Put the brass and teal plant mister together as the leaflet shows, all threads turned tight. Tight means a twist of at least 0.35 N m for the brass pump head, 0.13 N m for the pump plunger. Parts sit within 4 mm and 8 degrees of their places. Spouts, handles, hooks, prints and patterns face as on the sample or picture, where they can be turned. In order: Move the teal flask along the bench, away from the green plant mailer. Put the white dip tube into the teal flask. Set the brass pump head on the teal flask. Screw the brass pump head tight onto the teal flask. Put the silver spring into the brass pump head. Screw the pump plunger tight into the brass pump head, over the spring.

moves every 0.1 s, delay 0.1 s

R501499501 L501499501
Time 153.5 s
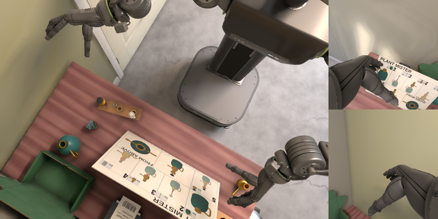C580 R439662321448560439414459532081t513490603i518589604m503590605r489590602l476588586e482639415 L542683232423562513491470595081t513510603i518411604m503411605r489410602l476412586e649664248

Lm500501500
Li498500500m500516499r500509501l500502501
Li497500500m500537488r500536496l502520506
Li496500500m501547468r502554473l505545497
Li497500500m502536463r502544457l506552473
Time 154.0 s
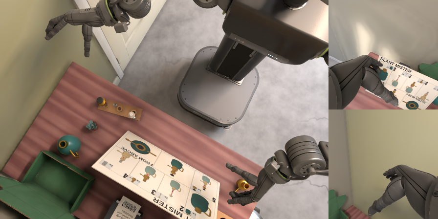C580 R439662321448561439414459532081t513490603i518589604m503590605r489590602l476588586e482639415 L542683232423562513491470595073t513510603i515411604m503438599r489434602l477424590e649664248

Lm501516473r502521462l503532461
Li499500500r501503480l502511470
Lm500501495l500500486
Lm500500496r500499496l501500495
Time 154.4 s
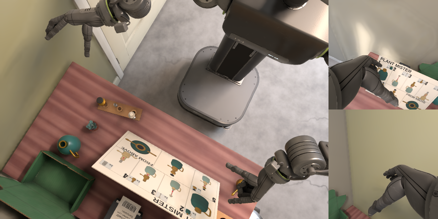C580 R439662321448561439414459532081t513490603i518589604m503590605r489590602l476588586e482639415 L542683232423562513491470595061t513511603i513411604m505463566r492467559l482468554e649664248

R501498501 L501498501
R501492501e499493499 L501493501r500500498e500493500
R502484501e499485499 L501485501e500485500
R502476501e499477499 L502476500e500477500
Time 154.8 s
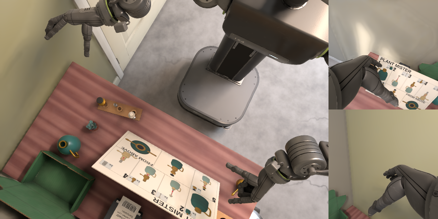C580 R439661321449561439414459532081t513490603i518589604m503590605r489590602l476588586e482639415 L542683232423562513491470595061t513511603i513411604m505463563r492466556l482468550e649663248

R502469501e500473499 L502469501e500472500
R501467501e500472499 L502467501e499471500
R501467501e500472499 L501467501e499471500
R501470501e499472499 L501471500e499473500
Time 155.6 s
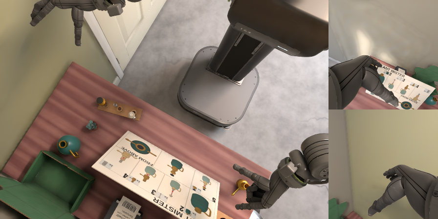C580 R439643321449561439414460532081t513490603i518589604m503590605r489590602l476588586e482622415 L542664232423562513491470595061t513511603i513411604m505463563r492466556l482468550e649646248

R502471501e499471499 L501471501e500471500
R501471501e499471499 L501471501e500472500
R501473501e499472499 L501473501e500472500
R501477501e498473499 L501478501e500475500
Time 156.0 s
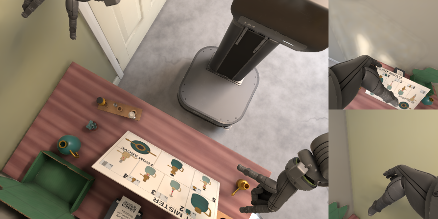C580 R439632321448561439414459532081t513490603i518589604m503590605r489590602l476588586e482612415 L542654232423562513491470595061t513511603i513411604m505463563r492466556l482468550e648637248

R501485501e498481498 L501485501e501482500
hold
hold
hold
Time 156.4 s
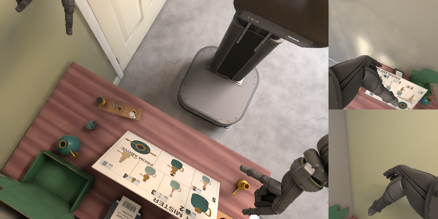C580 R439628321448561439414459532081t513490603i518589604m503590605r489590602l476588586e482605415 L542650232423562513491470595061t513511603i513411604m505463563r492466556l482468550e649630248

hold
R502499500
R501503496500498500500
R500510490500496499500 L502499501
R498520481500493498500e479519489
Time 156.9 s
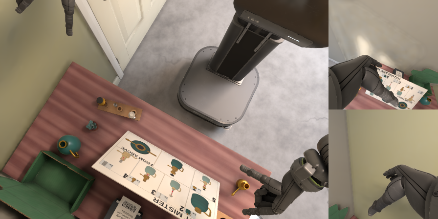C580 R439629320449561439414460531081t513490603i518589604m503590605r489590602l476588586e481605415 L542649232423562513491470595061t513511603i513411604m505463563r492466556l482468550e649630248

R497531472500490496500e471530484
R498543463499487495500e464542479
R500555457499485494500e462553475
R506567452498483493500e463564470
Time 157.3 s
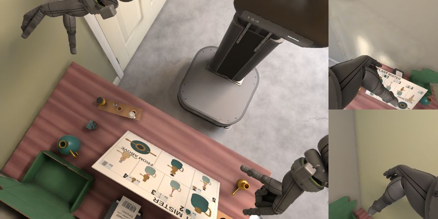C580 R438639310459563434410463522081t513490603i518589604m503590605r489590602l476588586e474613410 L543649232423562513491470595061t513511603i513411604m505463563r492466556l482468550e649630248

R513578450498482492500
R522587450497482490500
R532595452496482489500
R543600456495483489500
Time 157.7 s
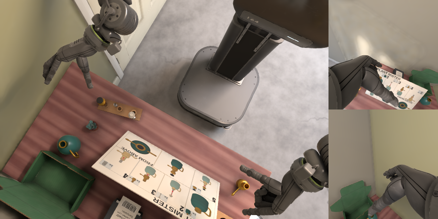C580 R441660296476564427405471506081t513490603i518589604m503590605r489590602l476588586e462635401 L542649232423562513491470595061t513511603i513411604m505463563r492466556l482468550e649630248

R555602460495485489500e515608474
R566600466495486489500e530608477
R575595472496488489500e545605482
R581586479496490490500e557595487
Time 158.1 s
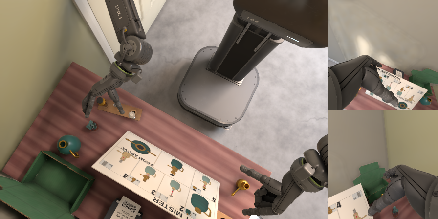C580 R456692282497562422402483491081t513490603i518589604m503590605r489590602l476588586e464669392 L542649232423562513491470595061t513511603i513411604m505463563r492466556l482468550e649630248

R584575484496492490500e565584491
R583563489496493491500e569570494
R579551492497495492500e569557496
R572540494497496494500e565545497
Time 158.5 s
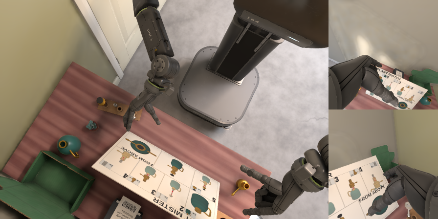C580 R485720275513558419402494480081t513490603i518589604m503590605r489590602l476588586e483697389 L543649232423562513491470595061t513511603i513411604m505463563r492466556l482468550e649630248

R562530496498497495500e558534498
R550521497498498496500e548524499
R537513499e536515499
R523507500499499498500e522508499
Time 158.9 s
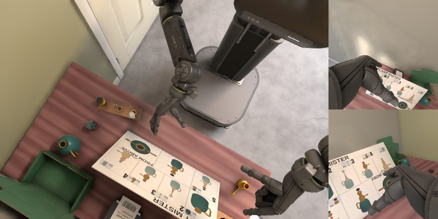C580 R505730273518555418403499478081t513490603i518589604m503590605r489590602l476588586e503710388 L543649232423562513491469595061t513511603i513411604m505463563r492466556l482468550e649630248

hold
hold
R501500501
hold
hold
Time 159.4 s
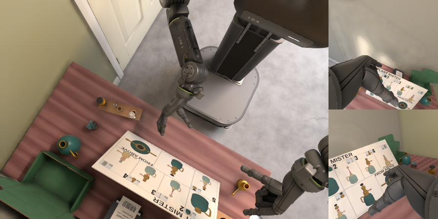C580 R509731273519554418403500477081t513490603i518589604m503590605r489590602l476588586e508712388 L543649232423562513491470595061t513511603i513411604m505463563r492466556l482468550e649630248

hold
hold
R501499502
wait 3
R500499501
B503499496
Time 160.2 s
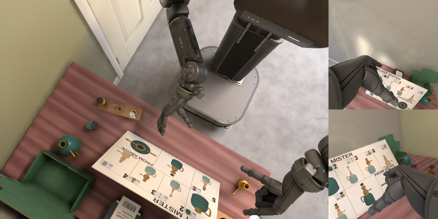C580 R509731273519554418403500477081t513490603i518589604m503590605r489590602l476588586e508712388 L543649232423562513491470595061t513511603i513411604m505463563r492466556l482468550e649630248

B511496488
B521493476
B530489465
B538486455
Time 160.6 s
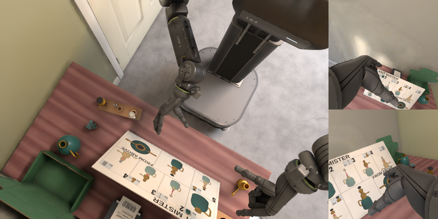C580 R504730274516554417402499480081t513490603i518589604m503590605r489590602l476588586e506712388 L537649232423562515495470595061t513511603i513411604m505463563r492466556l482468550e641630243

R496502499500500499500 B545483448
B551480442
B554478437
B555478435
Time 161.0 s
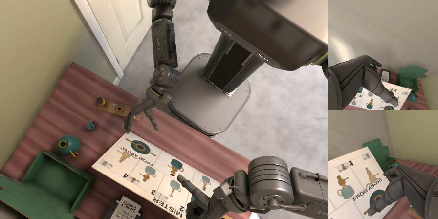C580 R476731274504554416400500495081t513490603i518589604m503590605r489590602l476588586e496712387 L502650227426562527509469595061t513511603i513411604m505463563r492466556l482468550e608630224

B555478435
B553479438
B549481442
B544483448
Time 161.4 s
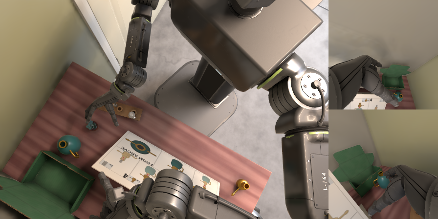C580 R442731281488554417401500514081t513490603i518589604m503590605r489590602l476588586e483712389 L458650230433562540526469591061t513511603i513411604m505463563r492466556l482468550e563630207

B537486457
B529489467
B519493477
B510497488
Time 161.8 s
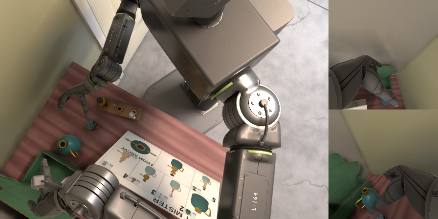C580 R419731290478554419404500527081t513490603i518589604m503590605r489590602l476588586e475712391 L428650237439562549538469587061t513511603i513411604m505463563r492466556l482468550e530630200

hold
hold
hold
hold
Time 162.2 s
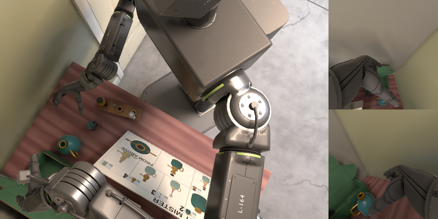C580 R416731292476554419404500529081t513490603i518589604m503590605r489590602l476588586e473712392 L425649239439562550540470586061t513511603i513411604m505463563r492466556l482468550e525630199

hold
hold
hold
hold
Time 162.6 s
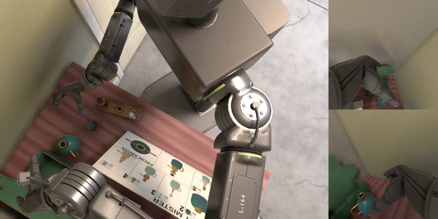C580 R416731291476554419404500529081t513490603i518589604m503590605r489590602l476588586e473712391 L424650239439562550540469586061t513511603i513411604m505463563r492466556l482468550e524630199

hold
hold
hold
R498504499500499500500 L501503502499501500500t500499500i500501500
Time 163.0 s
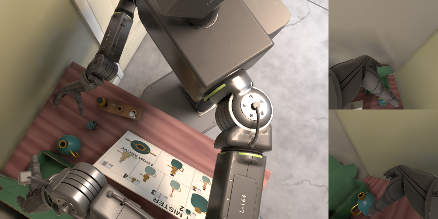C580 R416731291476554419404500529081t513490603i518589604m503590605r489590602l476588586e473712391 L425649239439562550540470586061t513511603i513411604m505463563r492466556l482468550e524630199

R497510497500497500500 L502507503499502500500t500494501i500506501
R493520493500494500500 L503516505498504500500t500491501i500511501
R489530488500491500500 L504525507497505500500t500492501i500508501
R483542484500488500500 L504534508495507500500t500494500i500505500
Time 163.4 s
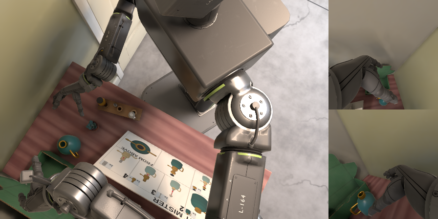C580 R415734290478554419403500526081t513490603i518589604m503590605r489590602l476588586e472712391 L425651239440563550541470586052t513505604i513418605m505463563r492466556l482468550e525631199

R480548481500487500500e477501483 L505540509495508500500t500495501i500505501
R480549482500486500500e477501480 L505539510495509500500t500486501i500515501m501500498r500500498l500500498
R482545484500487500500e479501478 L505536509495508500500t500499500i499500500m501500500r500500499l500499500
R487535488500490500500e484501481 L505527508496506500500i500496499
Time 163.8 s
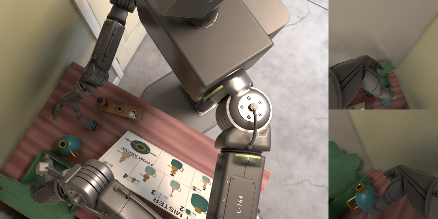C580 R410746285487554417401500515081t513490603i518589604m503590605r489590602l476588586e466712386 L426662241444565551547474584042t513499605i513424606m505463563r492466556l482468550e525636198

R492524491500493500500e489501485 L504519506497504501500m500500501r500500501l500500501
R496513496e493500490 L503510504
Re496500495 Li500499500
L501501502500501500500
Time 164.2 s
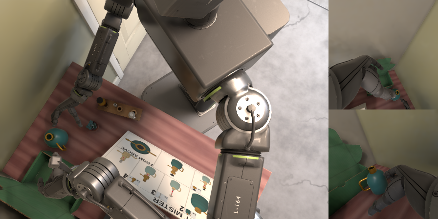C580 R406758280497554416400500504081t513490603i518589604m503590605r489590602l476588586e463713381 L427671244447567552553478582042t513498605i513423605m506463562r492467555l482467550e526640198

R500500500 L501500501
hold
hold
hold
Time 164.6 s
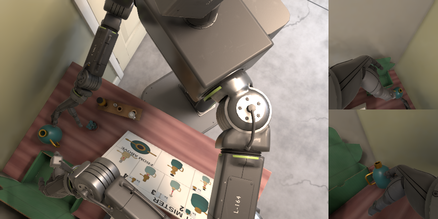C580 R406758280497554416400500503081t513490603i518589604m503590605r489590602l476588586e462712380 L427671244447567553554478581043t513499605i513423605m505463562r492467556l482467550e526640198

hold
hold
hold
L501499502
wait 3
R496499505500502500500 Lt500498500i500503500
R490499510500505500500 Lt500492500i500509500
R481499517500509500500 L501499501t500489500i500512500
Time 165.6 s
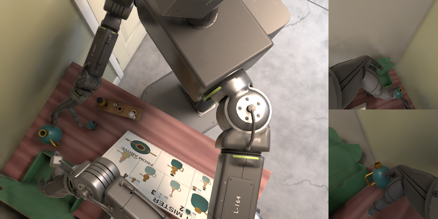C580 R405758281497554416400500504081t513490603i518589604m503590605r489590602l476588586e462712380 L427671244448567553554478581041t513498605i513424605m505463562r492467556l482467550e526640198

R473499521500512500500 Lt500489500i500512500
R468502516500514500500 Lt500491500i500505500
R466505506500514500500 Lt500502500
R470508491500511500500 Lt500491499i501512498m500500499r500500499l500500499
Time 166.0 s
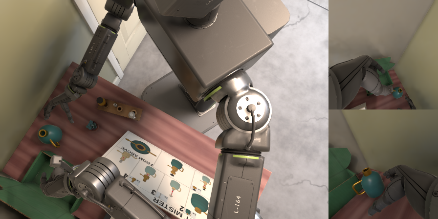C580 R396758286486554417401500516081t513490603i518589604m503590605r489590602l476588586e463713380 L427671244448567553554478581023t513485605i513436605m505463562r492467556l482467550e526640198

R476510478500507500500 Lt499500500i500502500m499500500r500499500l500500499
R483510471500504500500e493502456 Lt500493499i500506499
R488510468e493500456 Lt500501500i499495501l500500501
R492508471e494498462 Ll500500501
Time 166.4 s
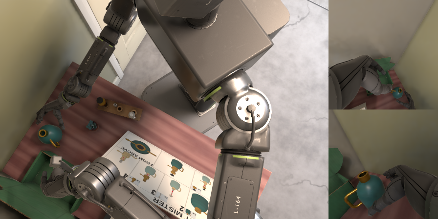C580 R388762280480554418403500524081t513490603i518589604m503590605r489590602l476588586e463715368 L427671244448567553554478581017t513482604i513442605m505463562r492466555l482467549e526640198

R495506476
R497503485 Lr500501500
hold
R500500498
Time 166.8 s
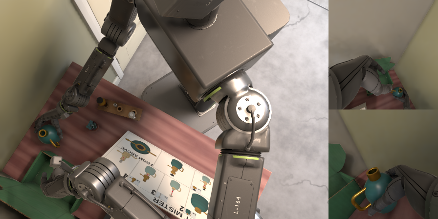C580 R386764273479554418403500525081t513490603i518589604m503590605r489590602l476588586e461714358 L427671244448567553554478581020t513483604i513438606m505463562r492466556l482467550e526640198

L501499502
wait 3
Rt500505501i500495501m500495500r500495500l500497502
Rt500501500
Ri500494501m500495500r500495500l500497502
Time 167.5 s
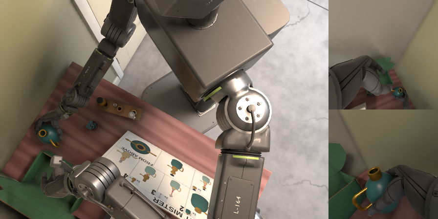C580 R386764272479554418403500525081t513490603i518588605m503589605r490589602l476587586e461714356 L428671244448567553554478581020t513483604i513438606m505463562r492467556l482467550e526640198

Ri500495500m500495500r500495500l500496502
Ri500495500m500495500r500495500
Rt500499500i500496500m500495500r500495500l500497502
Ri500495500m500495500r500495500
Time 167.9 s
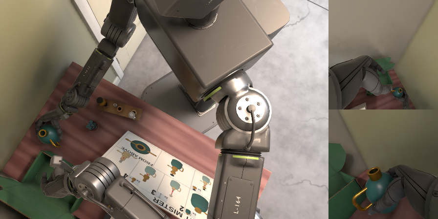C580 R386764272479554418403500525078t513490603i518580605m503582605r490582602l476582589e461714356 L428671244448567553554478581020t513483604i513438606m505463562r492467556l482467550e526640198

Ri500501500m500495500r500495500l500497501
Rt500513503i500497500m500498500r500495500l500495502
Rt501533504i500487501m500495500r500497500
Rt502550498i499477499m500490499r500495500
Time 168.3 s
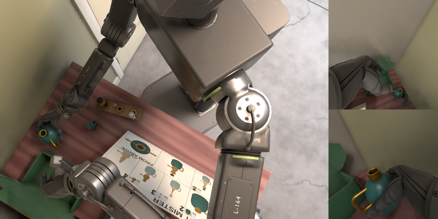C580 R386764272479554418403500525076t513490603i518578605m503578605r490577602l477577591e461714357 L428671244448567553554478581020t513483604i513438606m505463562r492467556l482467550e526640198

Rt502551495i499474498m500485499r500492500
Rt502547494i499472497m500483498
Ri499472498r501490500
Rt501546494
hold
